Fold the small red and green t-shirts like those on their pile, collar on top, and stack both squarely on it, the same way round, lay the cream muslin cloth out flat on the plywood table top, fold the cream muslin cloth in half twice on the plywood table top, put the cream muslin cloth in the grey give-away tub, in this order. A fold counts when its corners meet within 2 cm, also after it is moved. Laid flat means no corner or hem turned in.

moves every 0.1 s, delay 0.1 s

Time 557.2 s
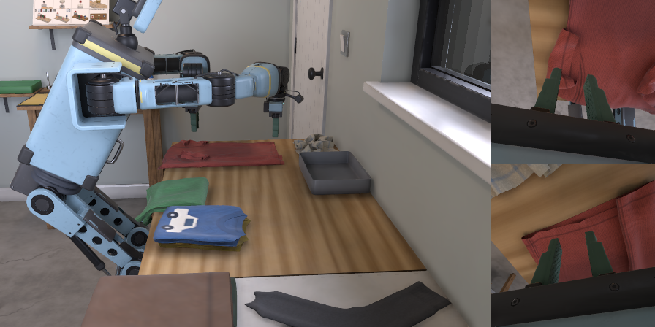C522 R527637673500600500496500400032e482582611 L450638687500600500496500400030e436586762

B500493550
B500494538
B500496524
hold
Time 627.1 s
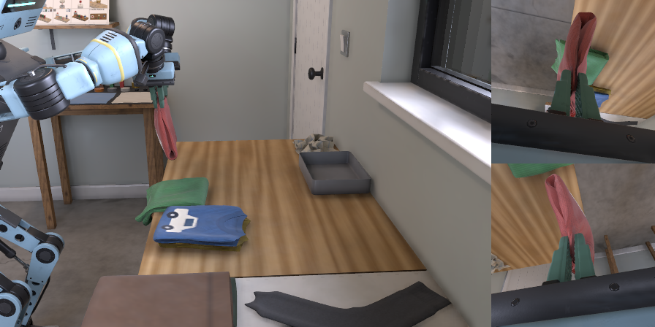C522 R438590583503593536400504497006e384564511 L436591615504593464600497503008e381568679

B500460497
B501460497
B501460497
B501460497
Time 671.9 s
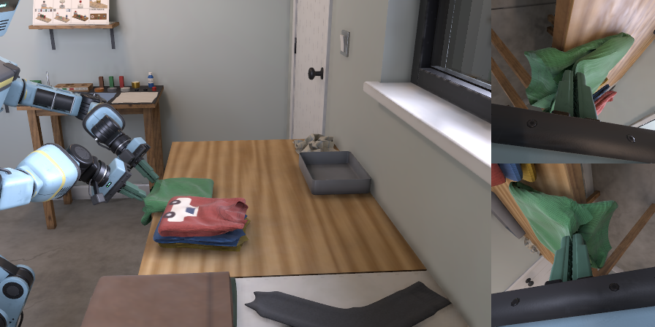C522 R430644549567562541433574496002e370599454 L432647582570563468568426504003e360612669

R503487501 L500496500
R503487502501499501500e502488498 L501496500
R503487502502498501500 L501496500
R504487502502498501500 L501495500500500501500
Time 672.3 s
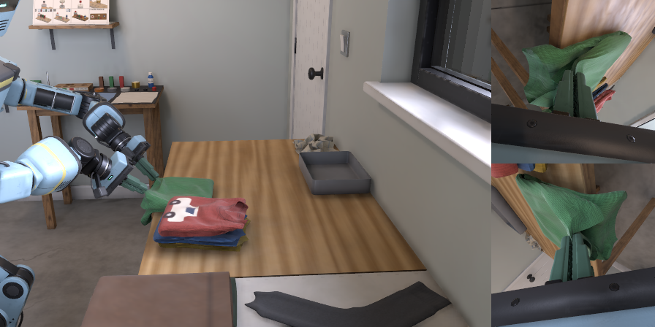C522 R431638550565562544432573497002e371594454 L432645582570563468568427504003e360611669

R505487503501498501500 L501495500
R506488505501498501500 L501496500
R506489505 L500496500
R506490504502499500500 L500496500
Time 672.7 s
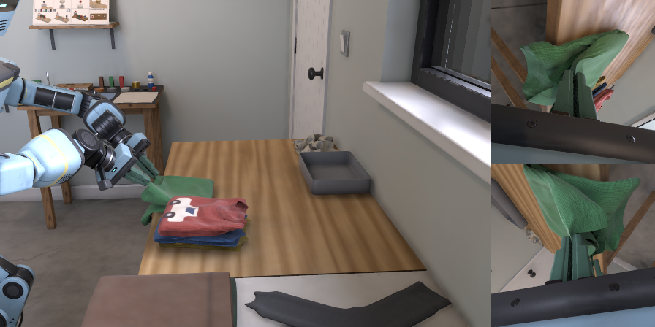C522 R434633552563562546431572496002e372591455 L432643582570564468568427503003e361610669

R505492504 L501497500
R505494503501499500500 L501498500
R503496502 L500498500
hold
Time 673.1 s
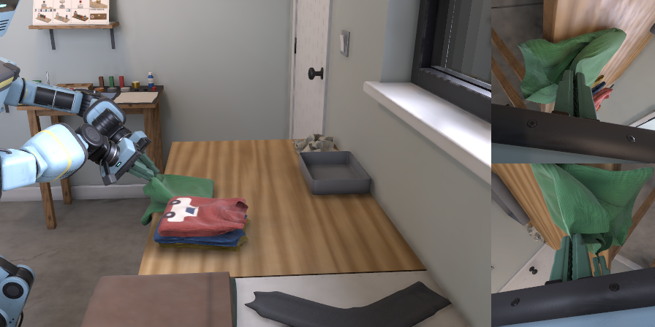C522 R436630553562562548431572497002e373590455 L432642582570564468568427504003e361609669

L500500500
hold
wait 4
R500502503501499501500 L500500499
R500503507501498501500
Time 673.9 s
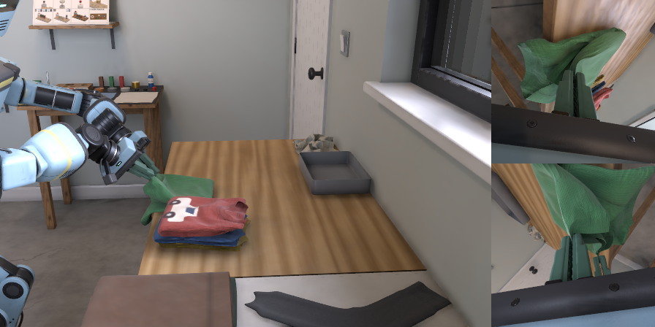C522 R436630553562562549431572497002e373590455 L432642582570564468568427504003e361609669

R499505508502498500500 L500500499
R498505508502498500500 L500501499
R498506507503497500500 L500501498
R498506506503497500500
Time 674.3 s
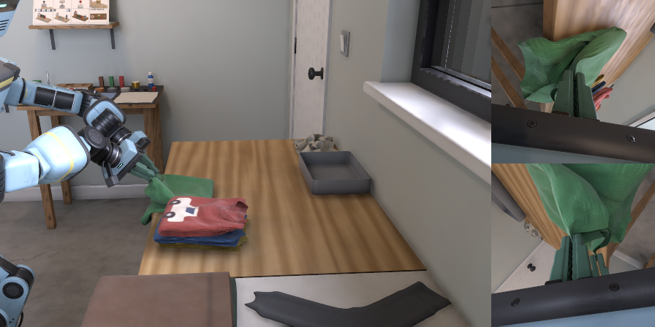C522 R435632556560561552430572497002e373592457 L432642581570564468568427504003e361610668

R498508503 L500501499
R497509501501499499500 L500502500
R496510499500500499500e498504498
R495511498499501499500 L499502501
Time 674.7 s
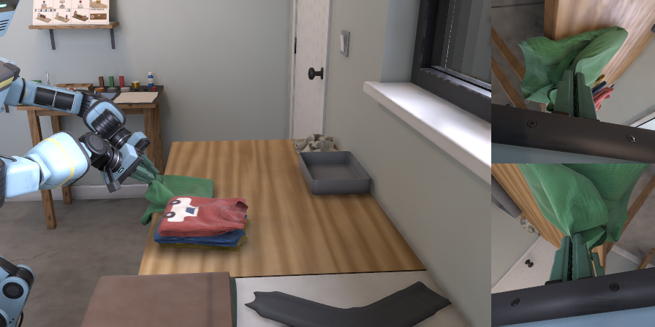C522 R434636558559559555431572497002e372595456 L432643581570564468568427504003e361610668

R495511497 L499503501
R495512496499502499500 L499504501
R496510494498503499500 L499503501
R496509494497503499500 L499503501
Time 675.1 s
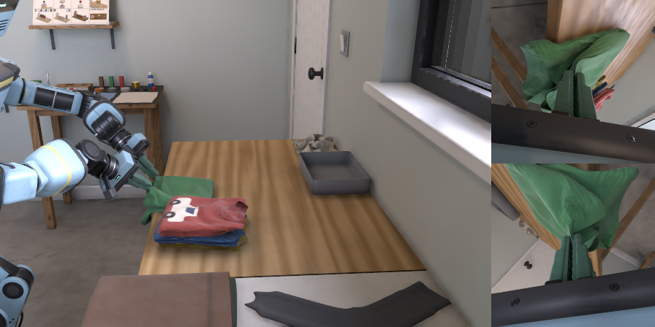C522 R432641556561559553432573497002e371598456 L432644581570564468568427504003e361611668

R497507493497503499500 L499504502500500499500
R497506492497503499500 L499504502
R497506492497503499500 L499503501
R498505493497503499500 L499503501
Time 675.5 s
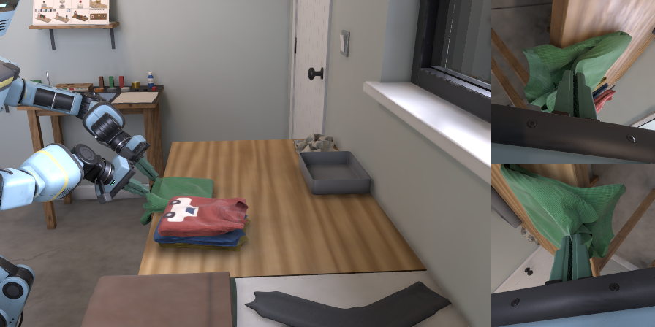C522 R430644552564561547433574497002e370600455 L431646582570563468568427504003e360611669

R499504493497503500500 L499503501
R499504494498503500500 L499503501e500498502
R499503495498502500500 L500503501
R499503495498502500500 L500502502
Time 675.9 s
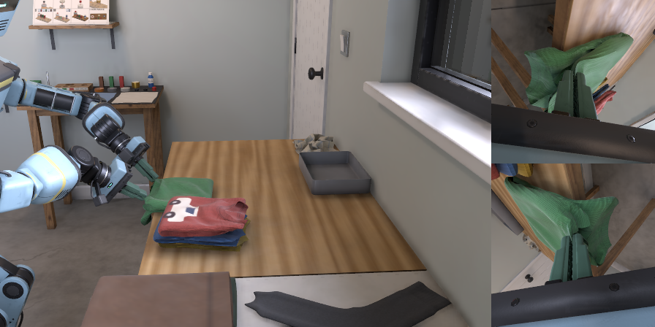C522 R430646550566562542433574497002e370601454 L431647582570563468568427503003e360611670

R499502495 L500501502
R499502496499501500500 L499501501
R500501498499501500500
hold
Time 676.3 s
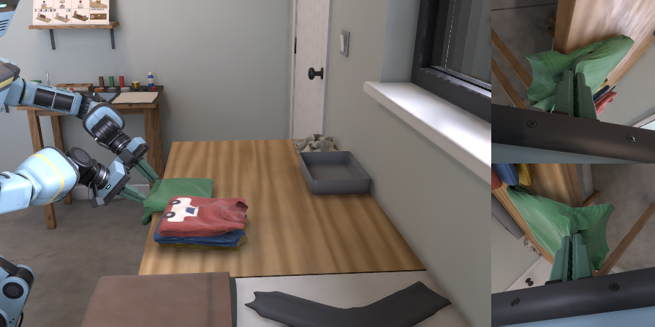C522 R430647548567563540433574497002e369601454 L431647583570563468568427503003e359611670

hold
hold
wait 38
R500500500500500500511 L500500500500500499510
hold
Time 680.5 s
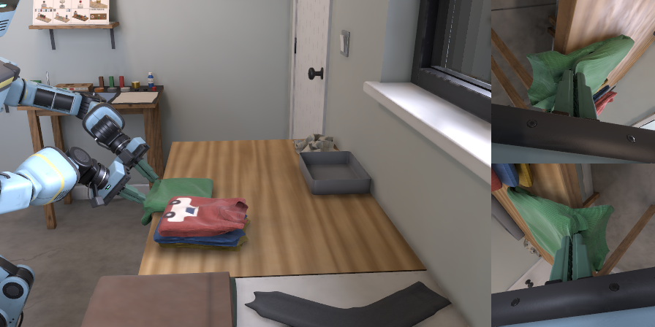C522 R430647548567563539433574497012e370601454 L431647583571563468567426503010e359612670

L500500500500500500500
hold
hold
hold
R497499500 L497500500
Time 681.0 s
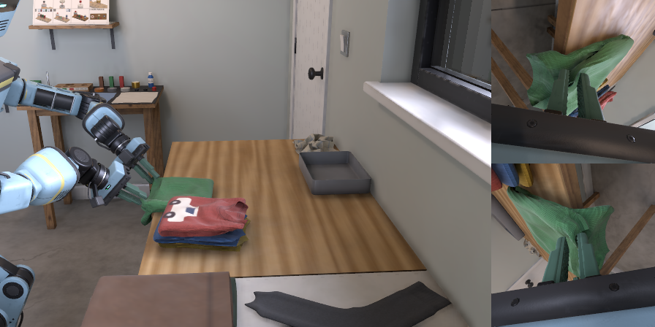C522 R430647548567563539433574497013e370601454 L431647583571563468567426503013e359612670

R488497500 L489498498
R482495500500500501504e498497496 L481496497500500501503
R481495501e499496497 L479495496
R486496501500500501516 L482496497500500501516
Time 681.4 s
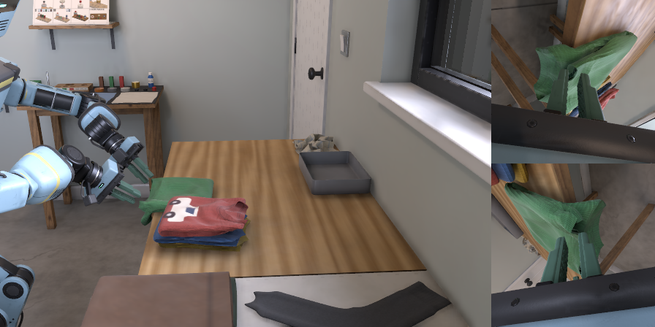C522 R423645548567563539432573497017e369600453 L424646582570564468568427504016e358612671

R493499500
L498499499
hold
R501500500500500500514 L500500499500500500515
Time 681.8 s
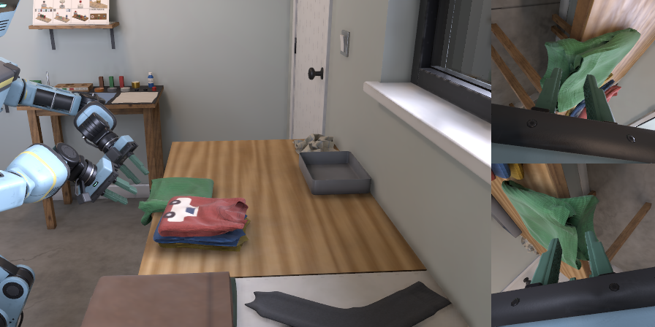C522 R422645548566564539432573497032e368600452 L422645581570564468568427504030e358612672

hold
hold
hold
R500500501500500500514 L500500500500500500514
R501500501
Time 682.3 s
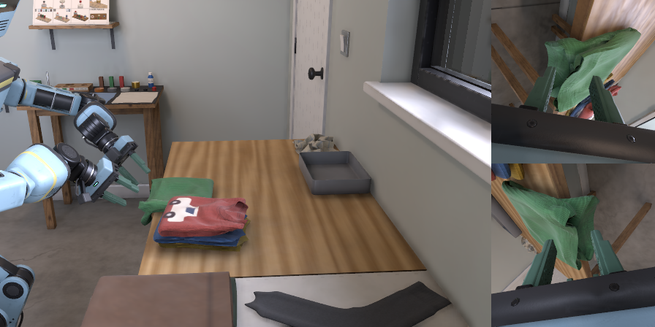C522 R422645549566564539432573497052e369600452 L422645581570564468568427504052e358612671

R502500500500500500512 L501500500500500500513
R503500500 L502500500
R503500500500500500509 L502500500500500500509
R503500500
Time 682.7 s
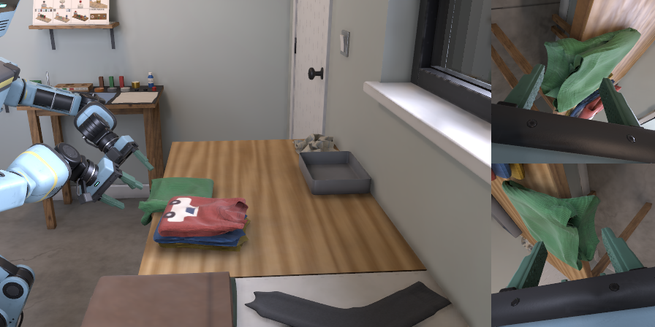C522 R423645549566564539432573497078e369600453 L422645581570564468568427504078e358612671

R503500500 L501500501
hold
L501500500
hold
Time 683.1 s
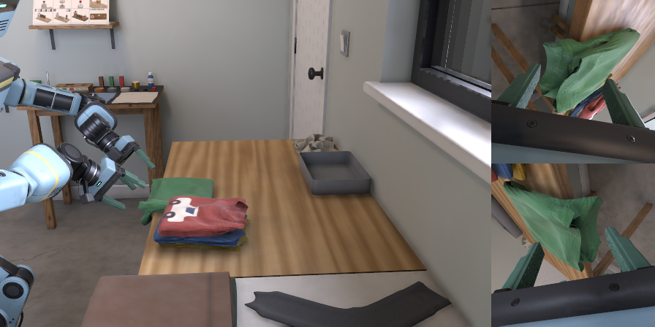C522 R424645549566564539432573497080e369600453 L423645581570564468568427504080e358612671

hold
R502504500500500500503 L501503500500500500503
R504508500500500499508 L503506500500500500508
R505510501 L504509500500500499500
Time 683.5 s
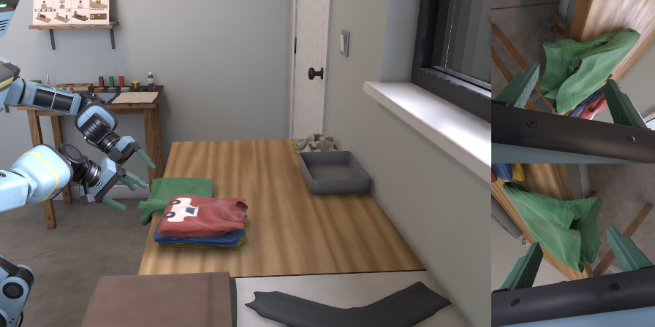C522 R424646549567563539432573497088e369601453 L423647581570564468569427504088e358613671

R505510501500500499505 L504509500500500499505
R505510500500500499500 L504509501500500499500
R506510500500500499506 L505508501500500499506
R507509500500500499500 L505508501500500499500
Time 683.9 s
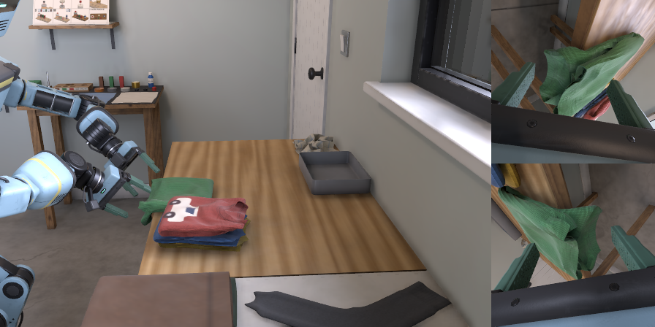C522 R427651549568562539433574497099e369604454 L425650581571563468567426504099e357615670

R507509500500500499506 L506507501500500498506
R508509500500500498500 L507507500
R508508501500500498505 L507507500500500499505
R508506501 L507506500500500498500
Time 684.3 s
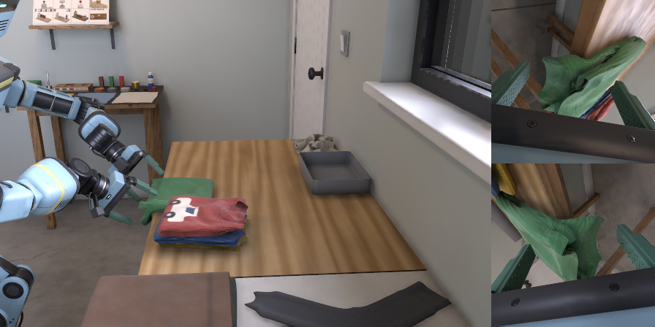C522 R430655549569561539435576496110e369606456 L428654582572562468566425503110e357616669

R508505501500500498500 L507505500
R509504501 L509504501500500498500
R510504500501500498500e502500503 L510503501500500498500
R510502500501500498500 L510502501500500498500
